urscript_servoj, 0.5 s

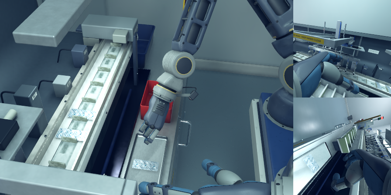R joints 40 45 54 134 -24 -7 -76, 603 -4 145, 41 0 -91, 1 100 0, 30, tips 13 10 91, 13 69 91, 5 37 62, -8 33 55. L joints 60 -5 -10 133 86 68 -60, 497 349 460, 64 -61 -46, -74 -66 -16, 81, tips 13 10 103, 18 -89 104, 3 -89 105, -11 -90 102. Torso joints 518. Camera 495 590 802, 14 -74 -65, -98 -18 0
servoj([0.7061, 0.7922, 0.9454, 2.3351, -0.4276, -0.1184, -1.3312]) # right
rq_move(161) # right
set_thumb([0.013, 0.010, 0.091]) # right
set_index([0.013, 0.069, 0.091]) # right
set_middle([0.005, 0.037, 0.062]) # right
set_ring([-0.008, 0.033, 0.055]) # right
servoj([1.0414, -0.0845, -0.1760, 2.3256, 1.4931, 1.1870, -1.0545]) # left
rq_move(0) # left
set_thumb([0.013, 0.010, 0.103]) # left
set_index([0.018, -0.089, 0.104]) # left
set_middle([0.003, -0.089, 0.105]) # left
set_ring([-0.011, -0.090, 0.102]) # left
set_torso([0.518])

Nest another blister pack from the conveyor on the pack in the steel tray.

servoj([0.7791, 0.6653, 1.0134, 2.3982, -0.4406, -0.3579, -1.4394]) # right
rq_move(160) # right
servoj([1.0409, -0.0850, -0.1755, 2.3247, 1.4929, 1.1860, -1.0530]) # left
